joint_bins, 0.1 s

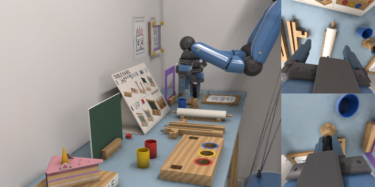R joints -31 25 72 0 -97 -59, 513 44 76, -1 0 -100, 100 1 -1, 25. L joints 7 15 101 0 -112 -7, 525 272 155, 8 1 -100, 0 -100 -1, 94. Torso joints 697. Base. Camera 156 1887 505, 34 -91 -22, -94 -34 -3

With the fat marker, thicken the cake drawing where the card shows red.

128 128 128 128 128 128 0 128 128 128 128 128 128 255 128 128 128 128
